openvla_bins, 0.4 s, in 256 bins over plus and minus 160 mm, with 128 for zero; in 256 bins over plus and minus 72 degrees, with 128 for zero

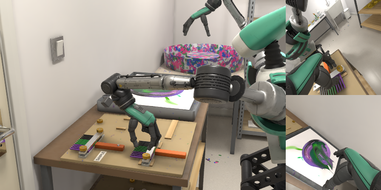R 272 -310 1670, 0 95 32, -96 -8 25, 96, tips 15 -12 123, 21 106 124, 4 106 125, -13 107 122, -28 104 102. L 1 162 1081, 1 95 32, -96 -8 27, 32, tips 14 -23 124, 24 -70 125, 6 -71 125, -10 -42 59, -22 -41 53. Base. Camera 577, 0 -95 -32

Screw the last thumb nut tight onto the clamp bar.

128 128 128 128 128 128 255 128 128 128 128 128 128 128 128 128 128 128 128 128 128 128 104 113 171 128 78 112 90 128 128 128 128 128 128 128 128 128 128 130 130 128 128 130 128 128 128
